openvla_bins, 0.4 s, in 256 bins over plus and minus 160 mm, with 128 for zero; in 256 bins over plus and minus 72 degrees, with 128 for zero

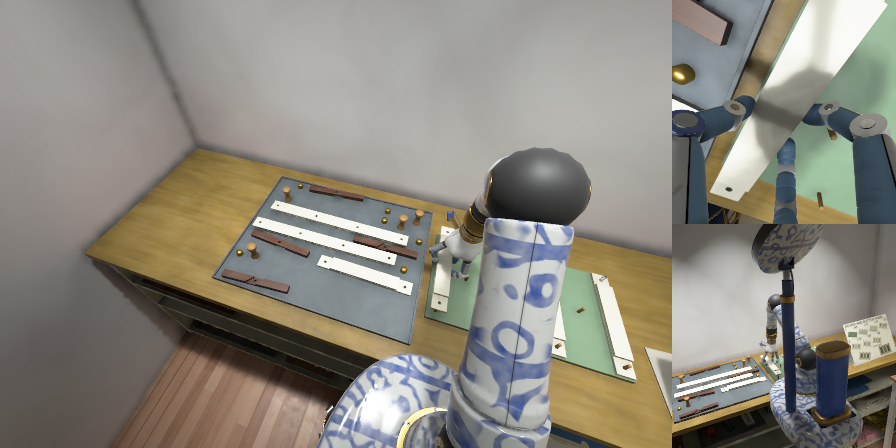R 326 118 816, -5 61 79, 94 29 -17, 40, tips 0 -36 147, 20 14 145, -20 14 144. Base. Camera 773, 0 -63 -78

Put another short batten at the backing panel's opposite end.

129 134 132 128 128 128 45 128 128 128 128 128 128 128 128 128 128 128 128
